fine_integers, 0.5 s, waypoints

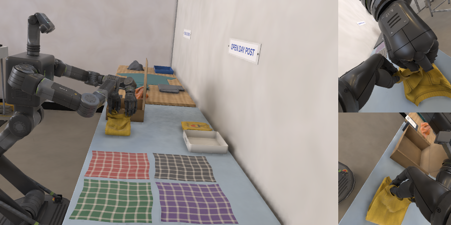R 421 126 110, -1 -18 -98, 6 98 -18, 0, tips 15 40 125, 22 54 127, 6 52 126, -13 47 122, -28 49 109. L 524 125 109, 2 -28 -96, -8 96 -28, 0, tips 15 -35 124, 22 -51 126, 3 -49 126, -12 -47 121, -28 -49 109. Base. Camera 564 -1726 674, 11 95 -28, 99 -9 10
42080,12642,10984,-934,-31186,2836,0,1537,4007,12480,2159,5373,12665,610,5164,12615,-1274,4699,12166,-2798,4905,10940,52374,12487,10909,-1259,31000,-4366,0,1509,-3544,12423,2190,-5087,12586,297,-4948,12628,-1247,-4713,12146,-2798,-4938,10926,0,0,0

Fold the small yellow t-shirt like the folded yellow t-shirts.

42013,14788,6247,-936,-31184,3553,0,2032,8123,10150,1844,2632,11342,478,3907,11862,-1254,4666,12109,-2786,4983,10938,52378,14605,6185,-1241,30852,-5136,0,2068,-7569,10234,1805,-2594,11318,490,-3607,11898,-1239,-4726,12111,-2788,-5014,10925,0,8,-2
